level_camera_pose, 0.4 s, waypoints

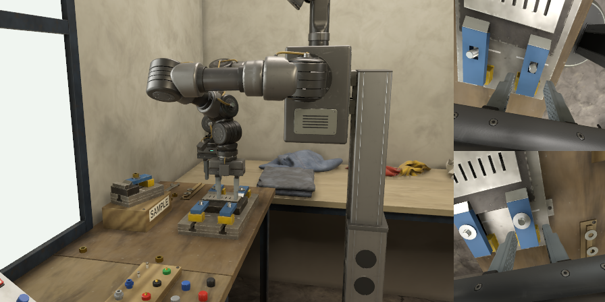R -56 422 1535, 0 100 0, -97 0 24, 40. L -3 423 1310, 0 100 0, 98 0 -22, 46. Base. Camera 542, 0 21 98, 100 1 0
R486605634500600500403500524040 L499606577500600500598500478046 B500500500

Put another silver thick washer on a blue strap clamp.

R467617664500600500403500524048 L476613550500600500598500519037
